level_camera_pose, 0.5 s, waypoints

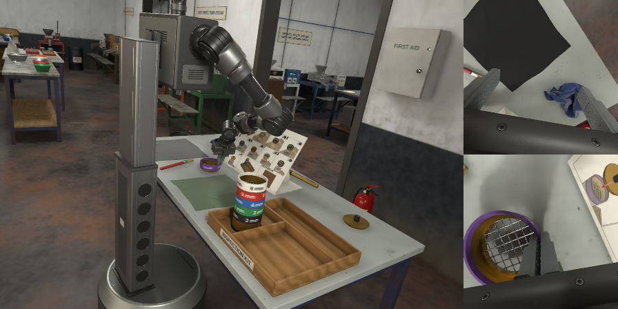R 10 608 1556, -13 94 32, 93 0 37, 3. L -243 331 1913, 0 100 -1, 39 1 92, 110. Base. Camera 654, 4 34 94, 99 -12 0
R502652639487594532593500537003 L439583728500600499539501592110 B500500500

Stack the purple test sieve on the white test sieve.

R512632630487594531593501538000
